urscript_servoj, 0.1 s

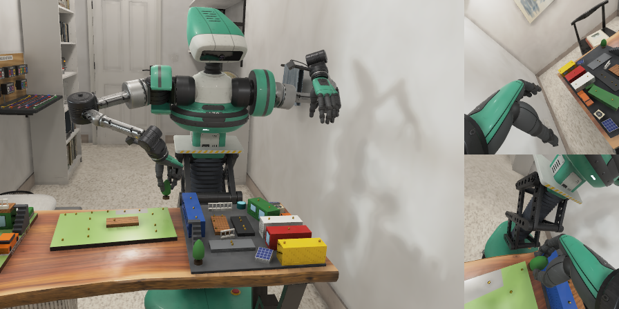R joints 72 66 -82 117 112 -83 -94, 311 -188 861, 0 -1 -100, -77 64 0, 25, tips 15 28 124, 24 68 125, 6 67 125, -11 43 56, -22 41 51. L joints -37 80 80 136 89 -90 36, 360 328 1126, 0 -1 -100, -100 1 0, 96, tips 15 12 123, 21 -106 124, 4 -106 125, -13 -107 122, -28 -104 102. Torso joints 251. Base. Camera 1654 -231 1336, -95 19 -25, 19 98 5
servoj([1.2525, 1.1539, -1.4249, 2.0430, 1.9479, -1.4474, -1.6365]) # right
rq_move(189) # right
set_thumb([0.015, 0.028, 0.124]) # right
set_index([0.024, 0.068, 0.125]) # right
set_middle([0.006, 0.067, 0.125]) # right
set_ring([-0.011, 0.043, 0.056]) # right
set_little([-0.022, 0.041, 0.051]) # right
servoj([-0.6512, 1.3882, 1.4001, 2.3768, 1.5469, -1.5704, 0.6214]) # left
rq_move(0) # left
set_thumb([0.015, 0.012, 0.123]) # left
set_index([0.021, -0.106, 0.124]) # left
set_middle([0.004, -0.106, 0.125]) # left
set_ring([-0.013, -0.107, 0.122]) # left
set_little([-0.028, -0.104, 0.102]) # left
set_torso([0.251])
set_base([0.000, 0.000, 0.0000])

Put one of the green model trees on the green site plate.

servoj([1.2191, 1.1620, -1.4394, 2.0225, 1.9218, -1.4306, -1.6846]) # right
rq_move(229) # right
set_thumb([0.016, 0.042, 0.120]) # right
set_index([0.023, 0.062, 0.123]) # right
set_middle([0.005, 0.060, 0.122]) # right
set_little([-0.021, 0.040, 0.052]) # right
set_base([0.000, 0.000, 0.0001])
